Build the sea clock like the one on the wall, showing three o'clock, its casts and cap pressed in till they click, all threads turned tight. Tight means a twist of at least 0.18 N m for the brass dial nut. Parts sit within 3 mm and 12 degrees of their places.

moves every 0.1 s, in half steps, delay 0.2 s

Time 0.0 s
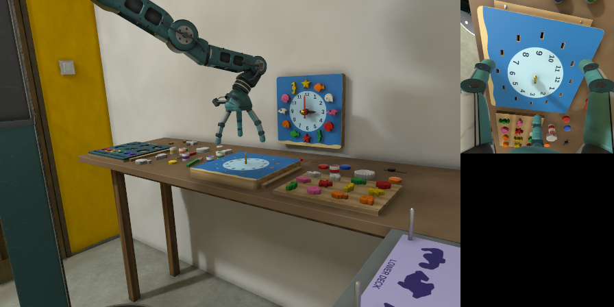C513 R504549532500600500587500549148t500416653i573542653m427542653e463466518

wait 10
B496500494
B484500480
B469501461
R495496493 B458502446
B453503438
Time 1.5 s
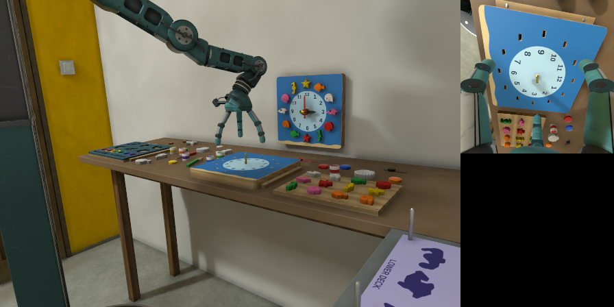C513 R504549529500600500588501547148t500416653i573542653m427542653e461466515

R493494493 B453503441
B460502451
B474501469
B490500486
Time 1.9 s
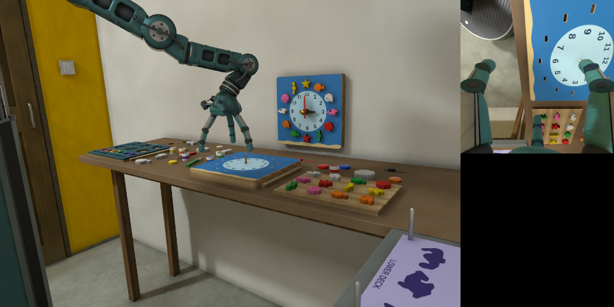C513 R492548498500600500595500532148t500416653i573542653m427542653e449466493

R509506509 B505500493
B518500486
B529500473
B538499460
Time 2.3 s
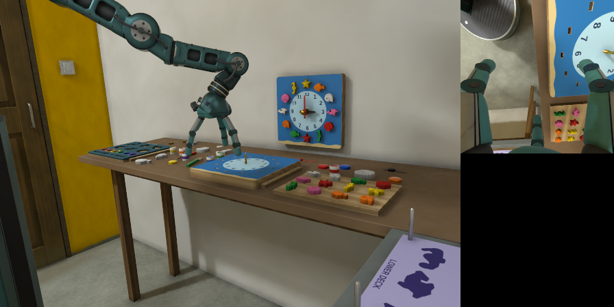C513 R487548489500600500597500526148t500416653i573542653m427542653e444466485

R503502495 B546498451
B554497443
B561497439
B567496435
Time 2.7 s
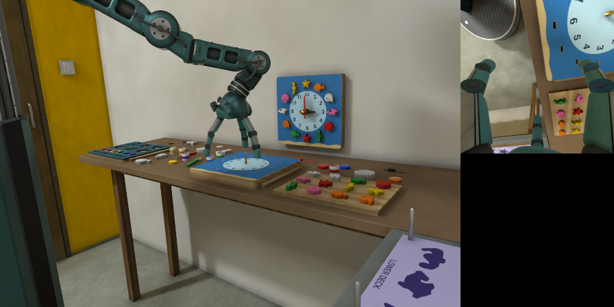C513 R503548479500600500599500516148t500416653i573542653m427542653e460466480

B570496431
B571495429
B570495431
B567496434
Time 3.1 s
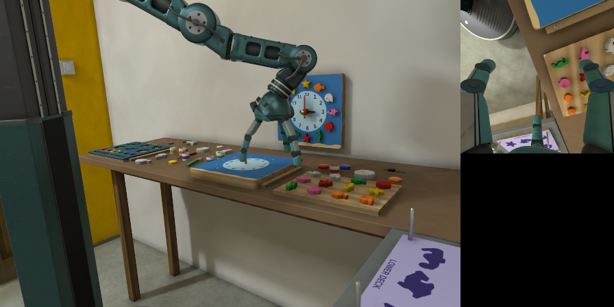C513 R529549456500600500600500498148t500416653i573542653m427542653e486466465

B562496440
B556497444
B549497451
B541498461
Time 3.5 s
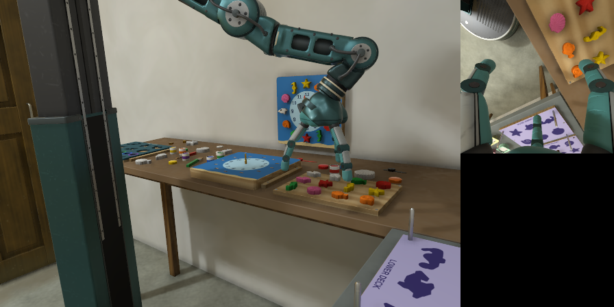C513 R551549427500600500598500478148t500416653i573542653m427542653e510466444

B531498470
B520499482
R497496505 B509499492
hold
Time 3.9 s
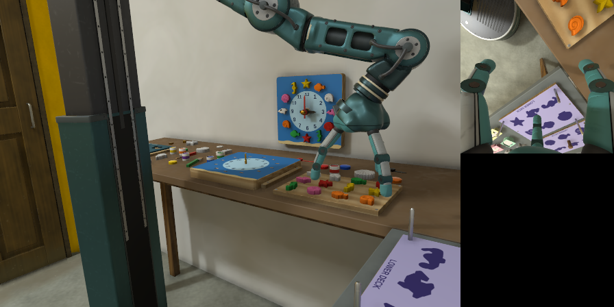C513 R561549406500600500594500466148t500416653i573542653m427542653e523466428

hold
hold
hold
hold
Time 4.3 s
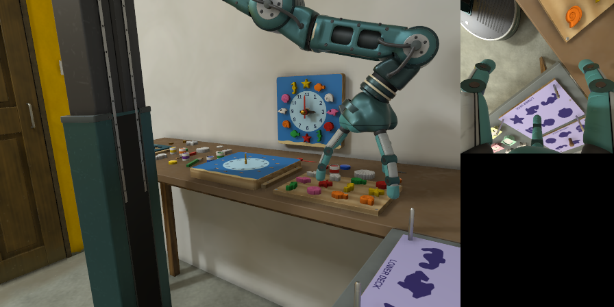C513 R562548405500600500594500465148t500416653i573542653m427542653e525466427

hold
hold
hold
R499500506500488502500t500502500i498499500m502499500 B500500500
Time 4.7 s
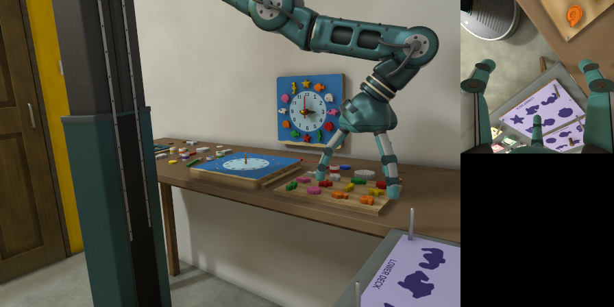C513 R562549404500600500594500465148t500416653i573542653m427542653e525466427

R501502510503474504500t500508500i493496500m507496500
R504502514503464504500t500512500i490494500m510494500
R504502516503462504500t500511500i490494500m510494500
R501502518503462504500t500508500i491495500m509495500
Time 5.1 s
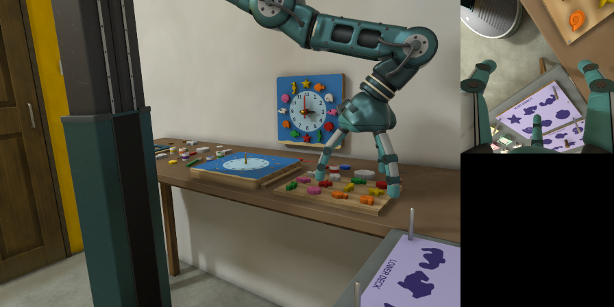C513 R562549405499600501596501473145t500419653i570540653m430540653e526464427

R501502518503462504500t500505500i491495500m509495500
R501504518503462504500t500505500i491495500m509495500
R502502516505462503500t500506500i491495500m509495500
R502502514505462503500t500507500i491495500m509495500
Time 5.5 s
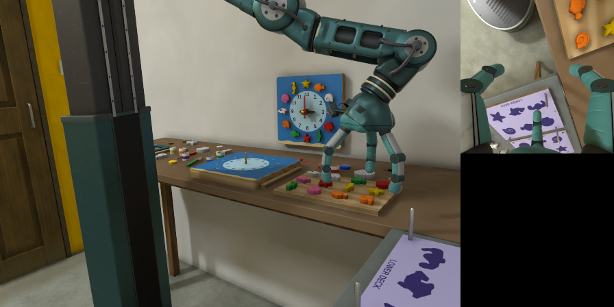C513 R563549409496600502600504500118t500431653i558533653m442533653e527466432

R502502514505462503500t500508500i490494500m510494500
R500504516505462503500t500508500i490494500m510494500
R503502518504462501500t500508500i490494498m510494498
R502504524502462502500t500508500i490494493m510494493
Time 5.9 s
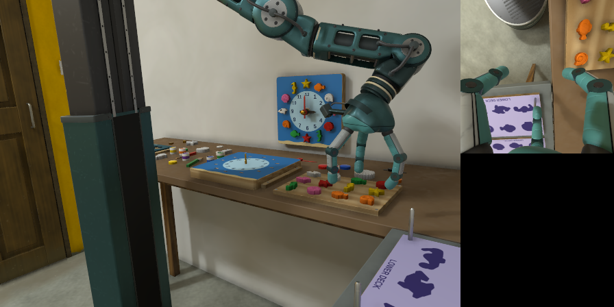C513 R563550412493600504596506528097t500439653i547527653m453527653e526469436

R504504528502462500500t500508500i490494488m510494488
R503506532504462499500t500509499i489494486m511494486
R503506536502464498500t500512493i490494490m510494490
R505508544499466492500t500512489i497498495m503498495
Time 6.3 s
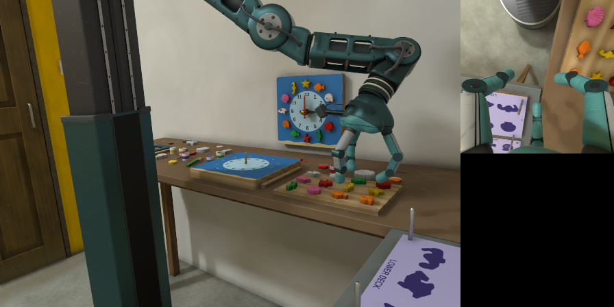C513 R563550417490599504584506553069t500449653i534519646m466519646e523475442

R506508552496466486500t500511486i498499498m502499498
R504508564498466484500t500512490i498499500m502499500
R505510572498466488500t500509498i495497498m505497498
R506512570499466494500t500508501i485491492m515491492
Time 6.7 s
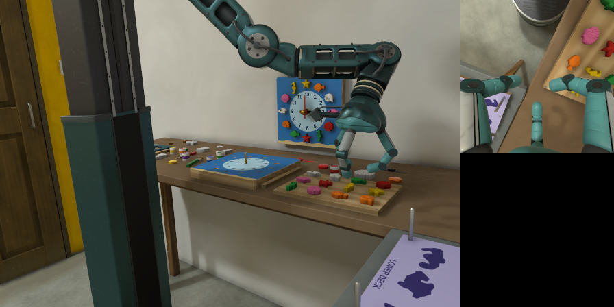C513 R565552425495600501568503573047t500464642i526515637m474515637e516484450

R507510562500464498500t500495502i499500500m501500500
R505508550500462500500t500498497
R504506542500462500500t500502496i505503503m495503503
R504506542500462500500t500503497i504502501m496502501
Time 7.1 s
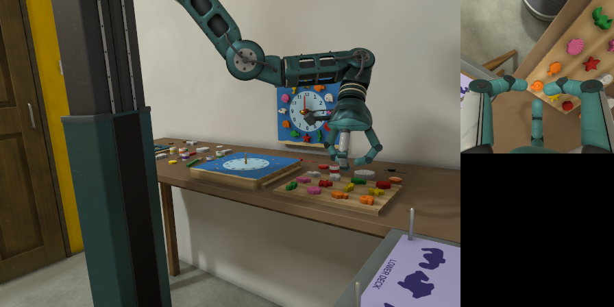C513 R566554439500600500548500588027t500473640i516509632m484509632e509490458

R505506546500462500500t500502499i502501501m498501501
R505508548502462500500
R505508546502462500500
R505506544500462500500
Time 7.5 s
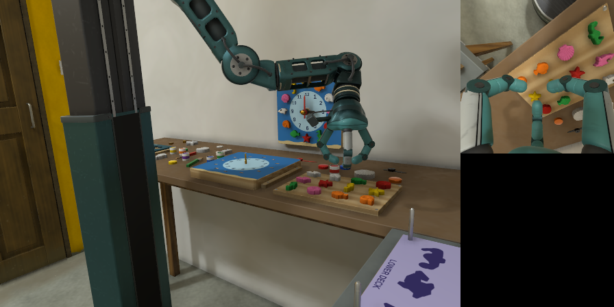C513 R567555449500600499522501598037t500473636i523513636m477513636e505492462

R505506544500462500500
R504506542500462500500
R504506542502462498500
R504506540502462498500
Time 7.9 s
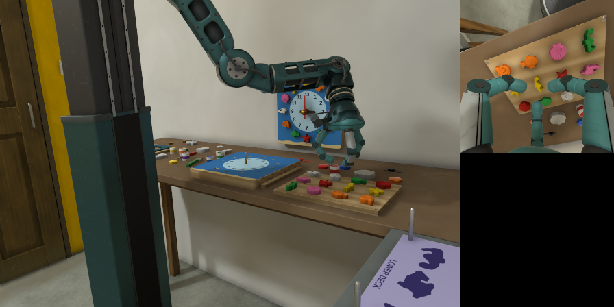C513 R568557458499600500494500600038t500473636i523514637m477514637e502493466

R504506538500462500500
R506506538500462500500
R505506536500462500500
R503506536502460500500
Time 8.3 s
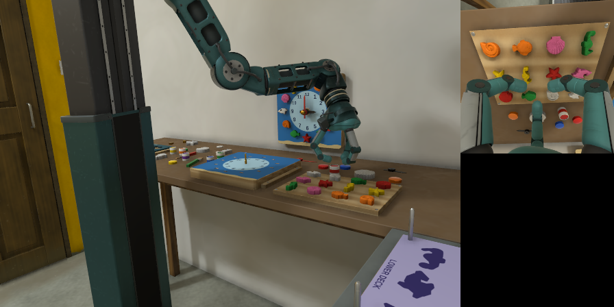C513 R569558466500600500467500594038t500473636i523514637m477514637e499495468

R503506536502462500500
R503506536500462500500
R503504536500462500500
R504506538500462500500
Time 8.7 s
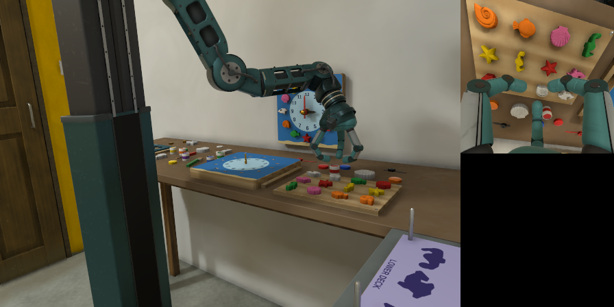C513 R570559474500600500442500581038t500473636i523514637m477514637e496496470

R505506536500462498500
R503506534502462500500
R502506530502462500500
R502506528502464500500
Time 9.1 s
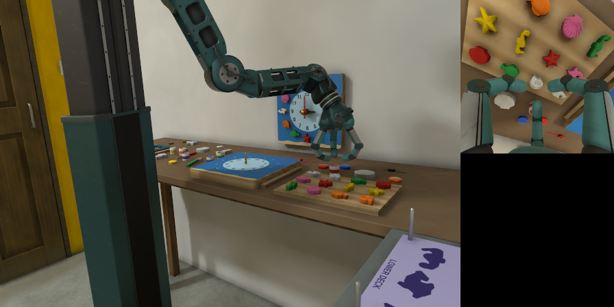C513 R571560482500600499422500562038t500473636i523514637m477514637e495496471

R502510524500468500500
R503518520500480500500
R502522514
R501518508
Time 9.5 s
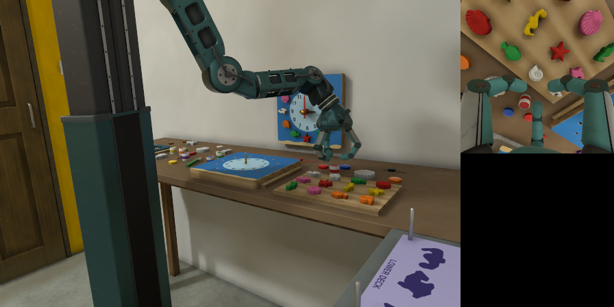C513 R571562488500600500408500540038t500473636i523514637m477514637e494496472

R501510504
hold
hold
hold
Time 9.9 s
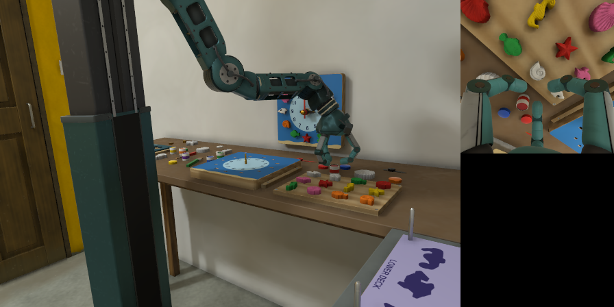C513 R571565490500600500407500537038t500473636i523514637m477514637e495496473

R499512492500502500500
R500524486500504500500
R500532484500506500500
R500532486500506500500
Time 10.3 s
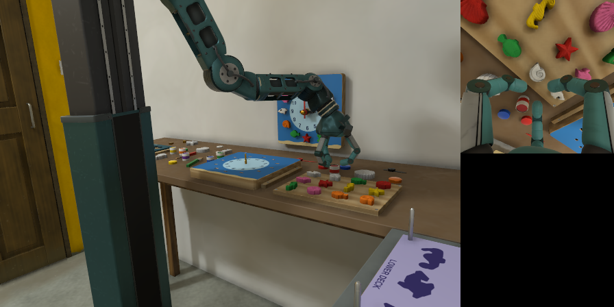C513 R571567489500600500408500538038t500473636i523514637m477514637e495496473

R499530490500504500500
R499524496
hold
R500504500
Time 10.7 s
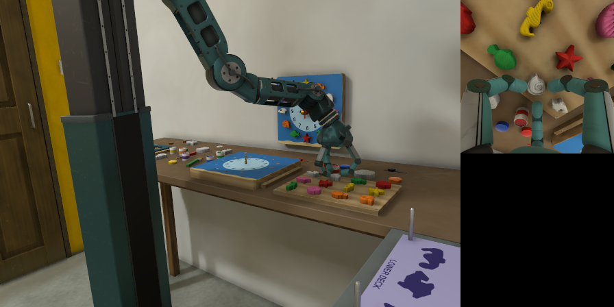C513 R571574486499600500409499541038t500473636i523514637m477514637e496495472

hold
Rt500505500i496497500m504497500
hold
Rt500505500i495497500m505497500
Rt500499500i495497500m505497500
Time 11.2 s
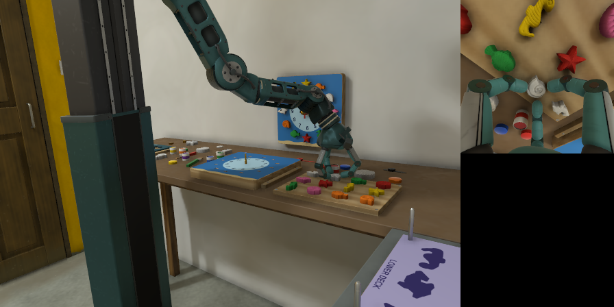C513 R571575486500600500409500541034t500475636i522513637m478513637e497495472

Rt500500499i498499499m502499499
Rt500503497i495497496m504497496
Ri497498496
Rt500503498i498499498m501499498
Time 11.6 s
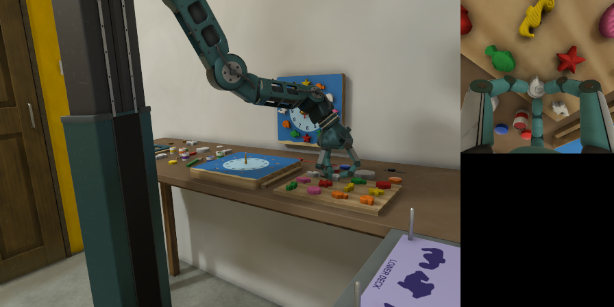C513 R571574486500600500409500541027t500475636i518510636m483510636e497495472

R500494500t500506498i496497498m503498499
R500480500i494497498m504497498
R497460505t500507498i494496497m505497498
R489442510t500504499i495497498m503498499
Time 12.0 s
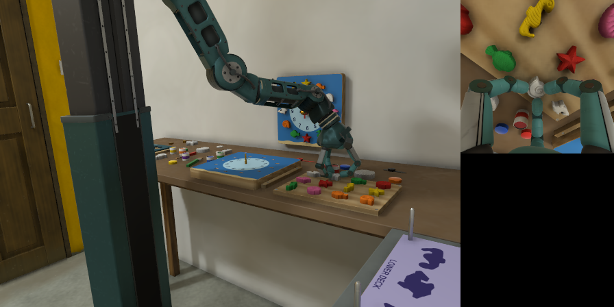C513 R571574486500600500409499541025t500477636i518510636m484509634e496495472

R474444526t500502500i497498499
R453462548t500499502i504502503m496502504
R440480562
R460492542
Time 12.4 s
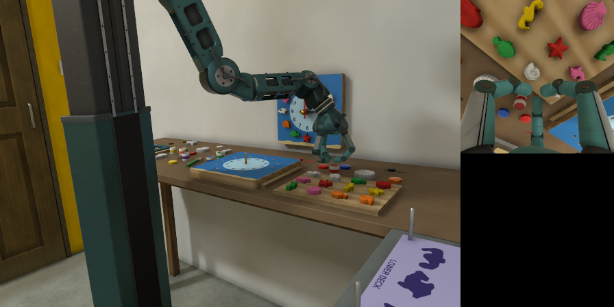C513 R567563490500600500409500541014t500482635i512507633m488507633e492497472

R484500517
hold
hold
hold
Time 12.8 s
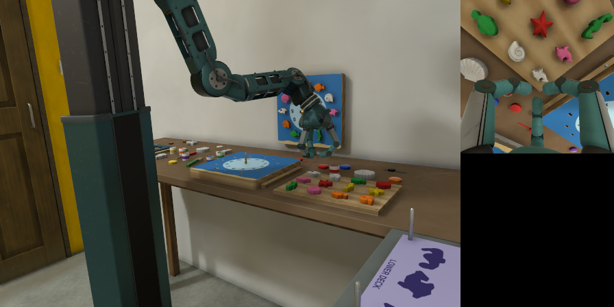C513 R560562497500600500409500541021t500481636i516509636m484509637e487499473

hold
R514504486t500499500i501501500m498501500
R530510469500498500500t500493500i506504500m493504500
R547516452t500492500i507504500m492504500
